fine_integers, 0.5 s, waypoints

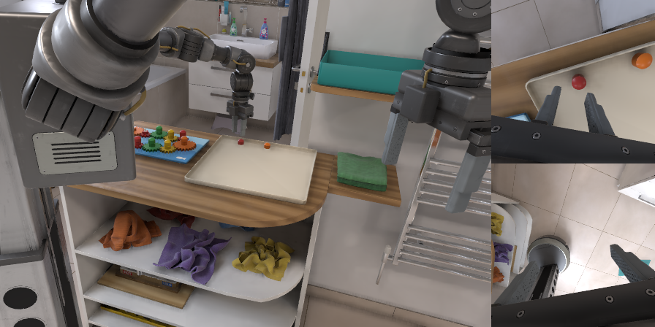R 477 -436 414, 0 0 -100, 0 -100 0, 110. L 542 589 60, 0 -1 -100, 47 -88 1, 38. Base. Camera 141 -755 619, 28 85 -45, 96 -28 6
47682,-43633,41362,31413,1,8,11000,54163,58949,6048,30408,7649,-40,3769,0,0,0

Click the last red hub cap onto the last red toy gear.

47640,-43699,41342,31420,3,9,11000,55381,58601,4798,30423,7782,0,3769,18,2,-11
